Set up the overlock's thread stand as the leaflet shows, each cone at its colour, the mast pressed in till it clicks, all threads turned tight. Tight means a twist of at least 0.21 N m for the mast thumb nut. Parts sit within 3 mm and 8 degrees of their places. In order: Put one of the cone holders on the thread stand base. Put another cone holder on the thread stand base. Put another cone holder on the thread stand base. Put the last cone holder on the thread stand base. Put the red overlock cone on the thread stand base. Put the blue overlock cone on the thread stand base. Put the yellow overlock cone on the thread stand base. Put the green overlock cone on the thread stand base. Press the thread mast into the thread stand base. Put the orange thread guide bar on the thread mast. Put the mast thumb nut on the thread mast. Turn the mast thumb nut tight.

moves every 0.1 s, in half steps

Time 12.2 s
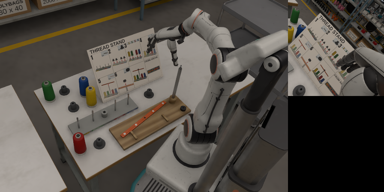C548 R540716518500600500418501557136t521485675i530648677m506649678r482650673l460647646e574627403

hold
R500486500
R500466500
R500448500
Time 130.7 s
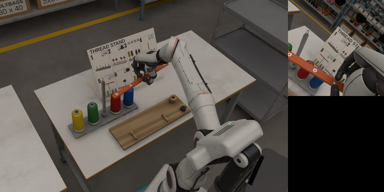C548 R515714475500600501434500575003t525550655i525585656m509564590r485561580l469559572e562659351

R463404525500504500500
R438428520498506500500
R413456514498506500500
R397480498500506502500
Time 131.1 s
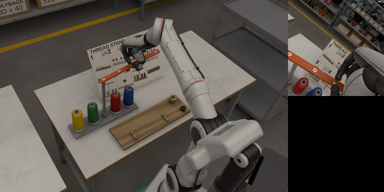C548 R502701479501600499437501578003t525550655i525585656m509564590r485561580l469559572e561658361

R396494480502506502500
R408500458502506502500
R422500444502504502500
R444498447
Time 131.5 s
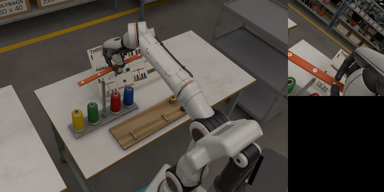C548 R480700470501600500441500581003t525550655i525585656m509564590r485561580l469559572e561658363

R464498458500502502500
R483500478
hold
R502498500
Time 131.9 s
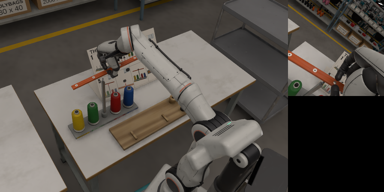C548 R476700466501600500442500581003t525550655i525585656m509564590r485561580l469559572e563658362

hold
hold
hold
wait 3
R492514497495498505500
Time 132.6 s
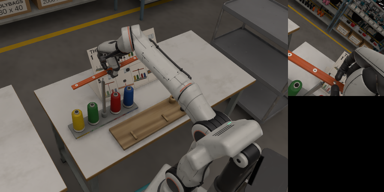C548 R476700466500600500442500581003t525550655i525585656m509564590r485561580l469559572e563658362

R481528494489496510500
R481530494489496510500
R487526496491498507500
R494522497
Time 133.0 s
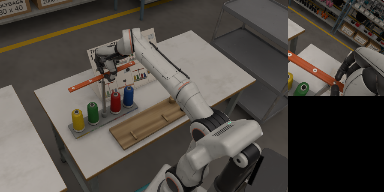C548 R472707464495600493439503580003t525550655i525585656m509564590r485561580l469559572e561658364

R500522498
R502520498
R502520500
R502520500
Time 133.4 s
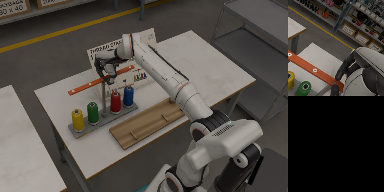C548 R472712464494600492439503580003t525550655i525585656m509564590r485561580l469559572e562658363

R502516500
R502510498
hold
hold
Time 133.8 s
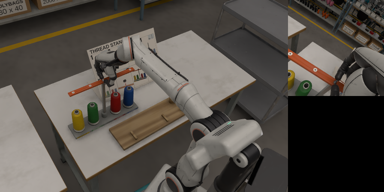C548 R472714464494600492439503580003t525550654i525585656m509564590r485561580l469559572e562658363

R502500500t501512494i502488494
Rt500504498i501496498
Rt500499500i500501500
hold
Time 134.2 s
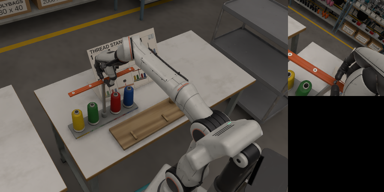C548 R472714464494600492440503580003t525550654i525585656m509564590r485561580l469559572e562658363

Rt500498500i500502500
Rt500497500i500502500
Rt500493500i499506500m500499502r500499502l500499502
Rt499491500i498508500m500499508r500500505
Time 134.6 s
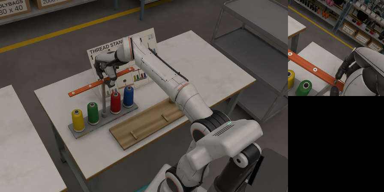C548 R472714464494600492440503580010t525546654i525590656m509563590r486561580l469559573e562658363

Ri499505500m500499508r500499506l501497507
Rm500500509r501495506l501499504
Rm499499508r500496506l501498507
Rr500499506l501499506
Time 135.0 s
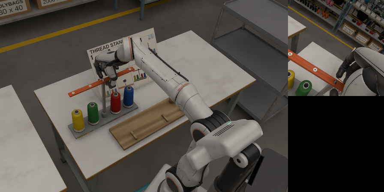C548 R472714464494600492440503580018t524538654i524595656m509562603r486557590l469556581e562658363

R502496500m500500503r500501505l501498504
R502478500r500500503l501500502
R500460500
R500454498
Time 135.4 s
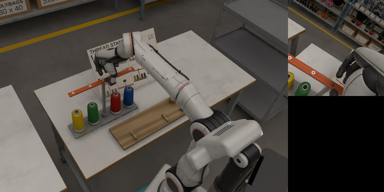C548 R472708464494600492440502580018t524539654i524595656m509562605r486557594l470555584e562658363

R500460498
R500476500
hold
R502500500
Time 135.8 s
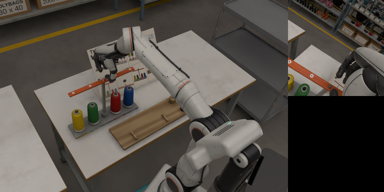C548 R472704464494600492440503580018t524539654i524595656m509562605r486557594l470555584e561657364

R502498500
hold
Rt500497505i500505508m499500506
Rt500482518i499521519m498505530
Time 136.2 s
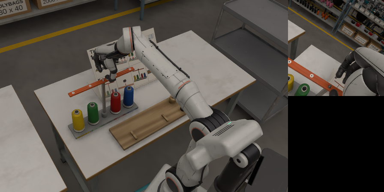C548 R472704464494600492440503580023t524536659i524600663m508561610r486557594l470555584e561657364

Rt501462522i501538520m498535560
Rt501457513i508539510m499567559
Rt498468502i506525501m502577535
Rt497485498i507512498m502543511
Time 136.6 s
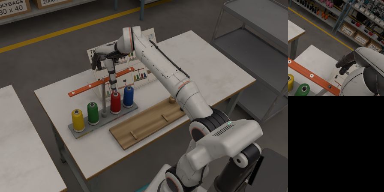C548 R472704464494600492440503580132t523488676i530646678m508637678r486557594l470555584e561657364

Rt497494499i504505499m502522501
hold
hold
Rt500499500m500501499
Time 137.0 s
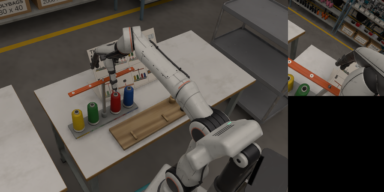C548 R472704464494600492440503580136t521485675i533649677m509649678r486557594l470555584e561657364

R502494500
R502486500e500486500
R502476500e500474500
R500468500e500466500
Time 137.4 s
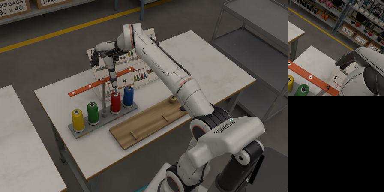C548 R472700464494600492440503580136t521484675i533649677m509649678r486557594l470555584e561655364

R500460500e500462500
R500452500e500458500
R502448500e500458500
R502450500e500458500
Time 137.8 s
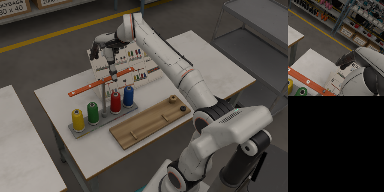C548 R472690464494600492440503580136t521484675i534649677m509649678r486557594l470555584e561646364

R502456500e500460500
R500460500e500460500
R500462500e500460500
R502460498e500460500
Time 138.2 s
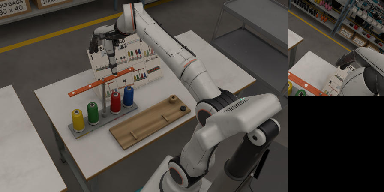C548 R472681464494600492440503580136t521484675i533649677m509649678r486557594l470555584e561637364

R502460498e500460500
R502458500e500460500
R502460500e500460500
R502458500e500460500
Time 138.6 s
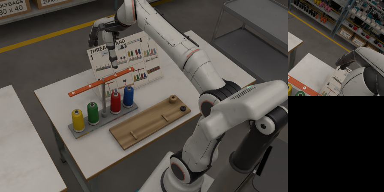C548 R472673464494600492440503580136t521484675i534649677m509649678r486557594l470555584e561628364

R500460500e500460500
R500460500e500460500
R502462500e500460500
R502460500e500460500
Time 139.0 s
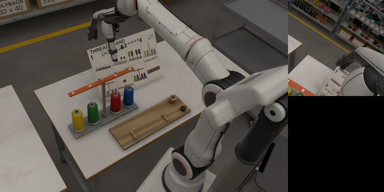C548 R472663464494600492440503580136t521484675i533649677m509649678r486557594l470555584e561619364

R502460500e500460500
R500456500e500460500
R500456500e500460500
R502460500e500460500
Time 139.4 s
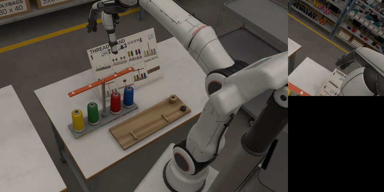C548 R472654464494600492440503580136t521484675i534649677m509649678r486557594l470555584e561610364

R502462500e500460500
R502462500e500460500
R502462498e502460498
R502470498e502460498
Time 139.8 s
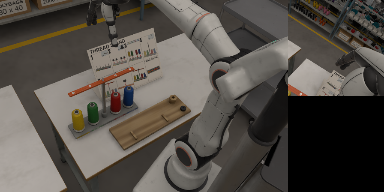C548 R472646464494600492440503580136t521484675i534649677m509649678r486557594l470555584e561601364

R500480500e500470500
R500490500
hold
hold
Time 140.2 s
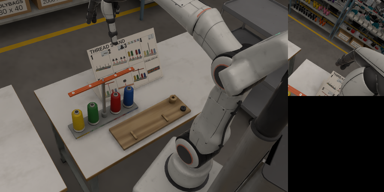C548 R472644464494600492440503580136t521484675i534649677m509649678r486557594l470555584e561597364

hold
hold
R518516502500506500500t500503501i500496501m500498500
R537536505502514500500t500509501i500491501m500493500
R556554509502520498500t500514501i500487500m500488500
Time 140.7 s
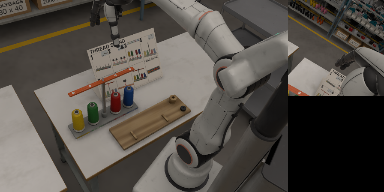C548 R476648465494600493444502583134t521489676i533643678m509646678r486557594l470555584e563598361

R566564509502524498500t500512500i500489500m500487500
R572574511502528498500t500511500i500489500m500487500
R574574510502528498500t500512500i500487500m500487500
R574576510501528496500t500513500i500488500m500488500
